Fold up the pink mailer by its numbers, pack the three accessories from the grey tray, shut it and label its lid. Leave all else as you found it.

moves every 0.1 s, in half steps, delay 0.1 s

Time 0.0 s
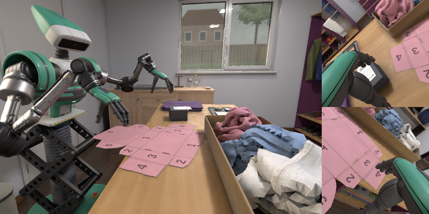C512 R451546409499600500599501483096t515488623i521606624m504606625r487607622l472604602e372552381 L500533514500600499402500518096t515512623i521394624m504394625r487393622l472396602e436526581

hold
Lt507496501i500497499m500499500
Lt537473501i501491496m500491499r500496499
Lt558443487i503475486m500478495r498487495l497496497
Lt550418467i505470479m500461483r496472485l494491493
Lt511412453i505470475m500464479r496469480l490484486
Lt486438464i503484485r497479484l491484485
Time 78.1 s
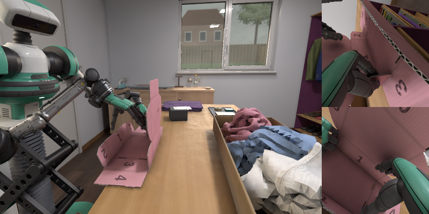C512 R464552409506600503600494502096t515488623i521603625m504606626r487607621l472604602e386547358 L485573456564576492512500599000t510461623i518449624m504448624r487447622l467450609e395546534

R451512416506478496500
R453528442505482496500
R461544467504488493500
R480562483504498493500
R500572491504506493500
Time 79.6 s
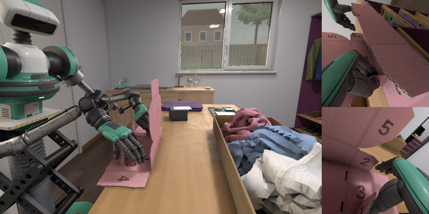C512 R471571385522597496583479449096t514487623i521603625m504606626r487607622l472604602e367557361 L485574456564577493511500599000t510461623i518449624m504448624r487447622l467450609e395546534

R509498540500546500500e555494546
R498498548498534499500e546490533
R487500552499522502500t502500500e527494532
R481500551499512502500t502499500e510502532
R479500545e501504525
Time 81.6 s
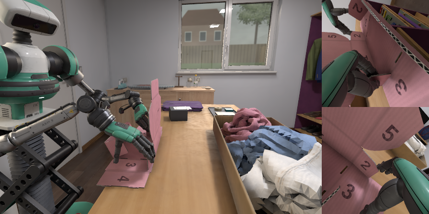C512 R475568379511599502599489498096t515488623i521604625m504606626r487607622l472604602e371550349 L485574456564577492512500599000t510461623i518449624m504448624r487447622l467450609e395546534

R453510517503468495500i501502499
R460504517494464504500
R473498518482456509500i501503499
R484494519472448510500
R494494520469448504500i502504499
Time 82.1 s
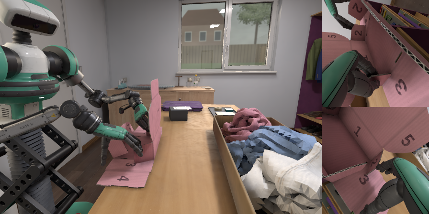C512 R464569384514599500591487539096t515488623i520605624m504606626r487607622l472604602e362545339 L485574456564577492512500599000t510461623i518449624m504448624r487447622l467450609e395546534

R500494518474454498500
R498486504488474496500
R497474487500500500500
R501456485513524505500
R506442492525540508500i499499500
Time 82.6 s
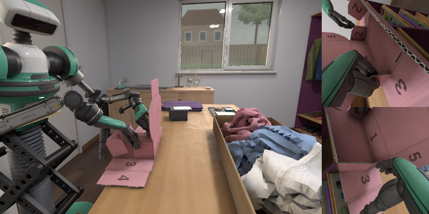C512 R462565385516598490579494561096t515488623i522607624m504606626r487607622l472604602e366540335 L485574456564577492512500599000t510461623i518449624m504448624r487447622l467450609e395546534

R509450500524540510500
R509464505516530508500
R508484502509516505500
R506496501
hold
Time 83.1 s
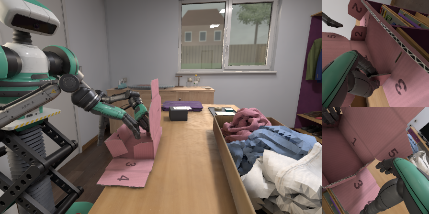C512 R462553384509600503593491535096t515488623i521606624m504606626r487607622l472604602e369541337 L485574456564577492512500599000t510461623i518449624m504448624r487447622l467450609e395546534

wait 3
R506504501
R509506500
hold
hold
R505502498i500498501r500499500
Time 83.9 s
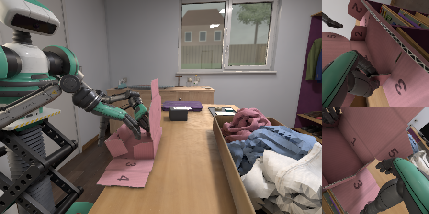C512 R463554384508600503593491535096t515488623i521606624m504606626r487607622l472604602e369541337 L485574456564577492512500599000t510461623i518449624m504448624r487447622l467450609e395546534

R504502484500496500500t500506502i500488502m500494500r500494500l500496502
R498506465502490496500t500511501i500483501m500489499r500488500l501491504
R482524443507478490500t500511501m500489500r500488500
R465542428514470482500t500511500i500490500m500489500r500488500l500496502e398484466
R455552425518468473500t500511500i500494500m500488500r500488500l500495503e381492482
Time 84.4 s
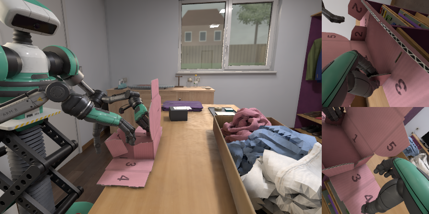C512 R460556376514599508588484545078t515499625i521589625m504595625r488595622l473596606e362538332 L485574456564577492512500599000t510461623i518449624m504448624r487447622l467450609e395546534

R449560433521468468500t500511500i500494500m500488500r500489500l500490503e386508507
R451566455525474464500t500503500i500498500m501500500r500494500l500489502e403538545
R459570475531482462500t500512500i500491500m500498500r500497500l500493501e430564579
R478572491529486465500t500502500i500499500m500498500e469564583
R496568503524490474500t500507500i500496500
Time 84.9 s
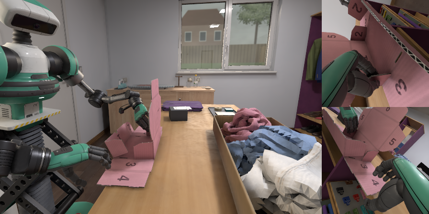C512 R449570364538586533566449556059t515510625i521582625m504586625r488583622l472585609e335545339 L485574456564577492512500599000t510461623i518449624m504448624r487447622l467450609e395546534

R519548516514492485500t500498500i500503500
R531528527506492492500
R538510531504492497500
R538496531500494500500
R530474524499492502500
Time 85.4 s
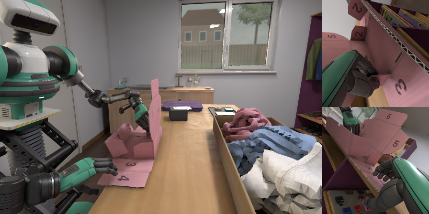C512 R454579369547574548552433553054t515513625i521582625m504582625r488582622l472584609e341554350 L485574456564577492512500599000t510461623i518449624m504448624r487447622l467450609e395545534

R520454517498488504500
R514440512496486503500
R513434514496484503500
R512434520498484504500
R513434527498482504500t499501499
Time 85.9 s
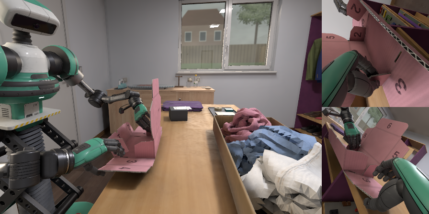C512 R457565373539576551546435561056t516511625i521582625m504582625r488582622l472584609e348551345 L485574456564577493511500599000t510461623i518449624m504448624r487448622l468450609e395545534

R513440536496482503500e538480474
R515444541496482503500
R517448547496482503500t499502500 L498534504
R516452553497480501500t499503500
R515460559497480501500
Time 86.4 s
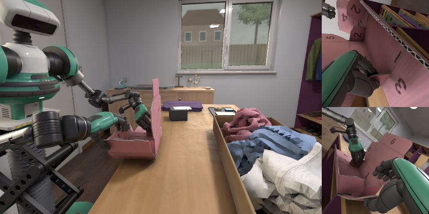C512 R459549384528579554536439570057t515510624i521582625m504582625r488582622l472584609e359546339 L485574456563577493511500599000t510460623i518449624m504448624r487448621l468450609e395546534

R515468564496482503500t499504500
R516474565496484503500t500504500
R516480565497486501500
R515490564497492501500
R513498558495496502500
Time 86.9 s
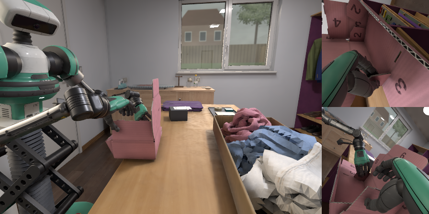C512 R462542401519581555526442577056t514511624i521582625m504582625r488582622l472584609e372544342 L485574456563577493511500599000t510460623i518449624m504448624r487448621l468450609e395546534

R511504553495500502500t500504501
R510510550495500502500
R512518547494500504500t501506500
R512522538492502503500t502508500
R509514514
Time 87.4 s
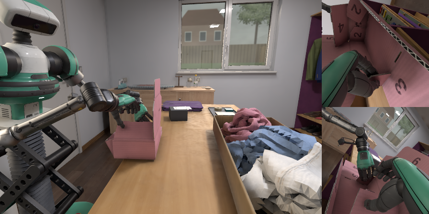C512 R464543413516585551526447580058t514509625i521582625m504582625r488582622l472584609e379544346 L485574456563577493511500599000t510460623i518449624m504448624r487448621l468450609e395546534

R503502486500504500500t502507500
R498500452504508500500
R493506427507510499500e456496468
R493522413507510499500t501500500
R495536410505508498500t500497500
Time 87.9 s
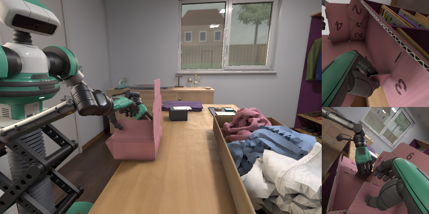C512 R462545403520584550531446578050t515517625i521582625m504582625r488582622l472584609e374544342 L485574455563577493512500599000t510460623i518449624m504448624r487447622l468450609e395546534

R495544410505508498500t500496500
R495542410504510500500t500496500
R497528409503510499500
R499510410502508501500t500498500
R504488410499508502500
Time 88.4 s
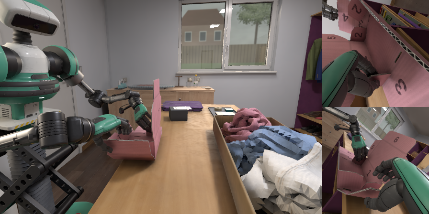C512 R460553379527581552536442573054t515513625i521582625m504582625r488582622l472584609e362544338 L485574456563577493512500599000t510460623i518449624m504448624r487448622l468450609e395546534

R505474415498510504500
R507474434
R505484455499504502500
R505492478
hold
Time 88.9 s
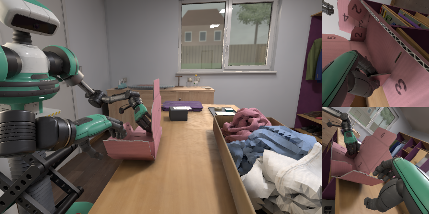C512 R461547361529582550541442571055t515512625i521582625m504582625r488582622l472584609e361539333 L485574455563577493512500599000t510460623i518449624m504448624r487448622l468450609e395546534

R506502501
hold
R504502502499502502500t500497500i500503500m500502500r500503500l500503500
R502506505500508504500t500491500i500509500m500508500r500508500l500507499
R500510509502518510500t500486500i500514500m500513500r500514500l500511497
R495516513502530519500t500483500i500515500m500517500r500513500l500512496
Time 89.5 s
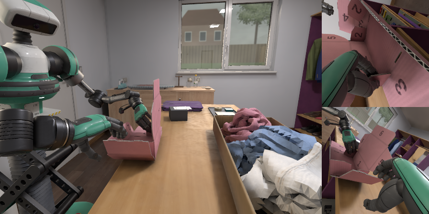C512 R460547361529582549544443569061t515509625i521585625m504585626r488585622l472588609e360539333 L485574455563577493512500599000t510460623i518449624m504448624r487448622l468450609e395546534

R494520517502540523500t500484498i500513499m500517499r500516500l500513494e445490485
R492522520502544526500
R492522520504544527500i500505499m500505500
R492520520504544527500i500504499r500502500
R492520520504544527500
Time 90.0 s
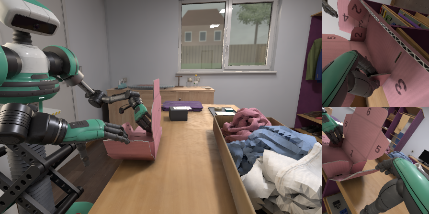C512 R457553366525588540579457543096t515489623i521604624m504606625r487606622l472604602e347536329 L485574455563577493512500599000t510460623i518449624m504448624r487448622l468450609e395546534

R493522523504544527500i500501500
R493522523504544527500
R493524526504544527500
R493526526503544529500i501498501
R494522529500544522500
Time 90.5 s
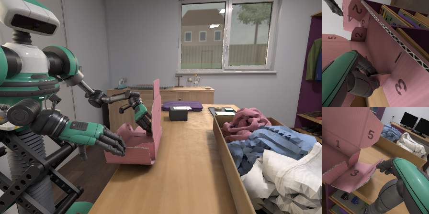C512 R454558371520592535597476508096t515488623i520608623m504606626r487607622l472604602e342533327 L485574455563577493512500599000t510460623i518449624m504448624r487448622l468449609e395546534

R495518536496540512500i502497501
R497508546489536495500
R494500555481530479500
R495494563475528469500i499499500e489558571
R496492565472528468500m502499500
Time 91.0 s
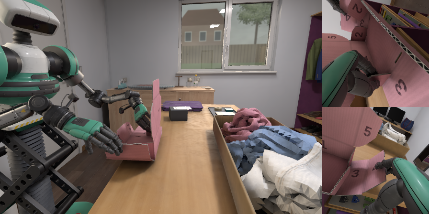C512 R452561380530593521593476474096t515488623i522606624m503607625r487607622l472604602e343546338 L485574456563577493512500599000t510460623i518449624m504448624r487447622l468449609e395546534

R499494567471528469500m502499500
R503496569470526471500i498499500
R512496565471520478500m501499500
R523498557475510487500i499499500
R537498542483494498500i499498500
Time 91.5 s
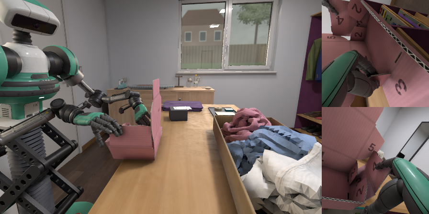C512 R453559397556581484573442464096t515488623i521604624m504606625r487607622l472604602e343560362 L485574456563577493512500599000t510460623i518449624m504448624r487448622l468449609e395546534

R546498528488484505500i500501500e549502500
R542498519494482508500
R530500511496486507500i501501501
R517500506498492504500i500501500
Ri500502499
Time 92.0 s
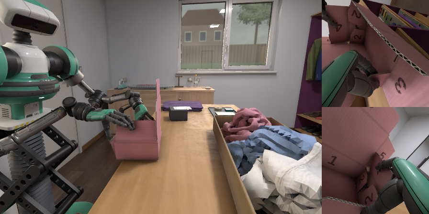C512 R462558403555582484579442478096t515487622i521604625m503606625r487607622l472604602e354561365 L485574455563577493511500599000t510460623i518448624m504448624r487448621l469449609e395546534

hold
R506504501i500503499
Rt501501500i500502499m502499501
L498534504
Rt502502500i499499500m503499501
Rt502503500i499497501
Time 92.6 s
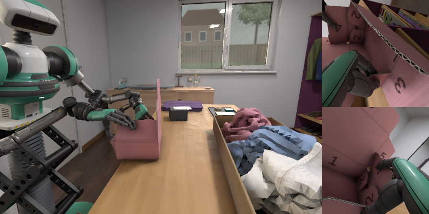C512 R462557403556581484578442478096t515488622i522605624m503607625r487607622l472604602e354561365 L485574455563577493511500599000t510460623i518448624m504448624r487448621l470449609e395546534

Rt502504501i499495502
Rt501504502i499495502
Ri499496501
Ri499498500
Rt500502500
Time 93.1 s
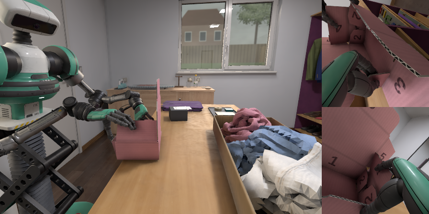C512 R462558403556582484579442478096t516490624i521599626m504606626r487607622l472604602e354561365 L485574455563577493511500599000t510460623i518448624m504448624r487448621l470449609e395546534

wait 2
Rm503499500
hold
Ri499500500
hold
Ri499499500
Rm502499500
Rt499501500
hold
Ri500499501
hold
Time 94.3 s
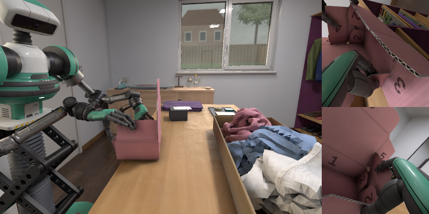C512 R462558403556582484578442478095t515491623i520597626m504606625r487607622l472604602e354561365 L485574455563577493511500599000t510460623i518448624m504448624r487448621l471449609e395546534

hold
R504504502501498498500t500506503i500498501m502498500r500499500l500499501
R504504502500496496500t500506502i500499499m500493500r500493500l500495503
R506504501498494495500t500504501i500501498m500490500r500490500l500493504
R506504501496494494500t499500500i500504498m500494500r500496500l500496502
